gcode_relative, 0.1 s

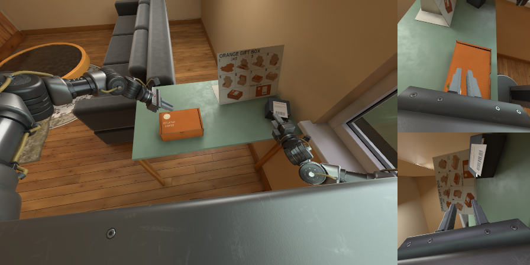R 505 -425 147, 97 -4 -22, -22 -18 -96, 36. L 629 85 155, 5 -70 -71, -100 -6 0, 13. Base. Head -6 58. Camera 119 -7 710, 53 -5 -85, -10 -99 0

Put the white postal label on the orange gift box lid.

T1 G91 G1 X0.3 Y-18.3 Z-5.3 A3.4 B3.5 C-4.9 S36.3
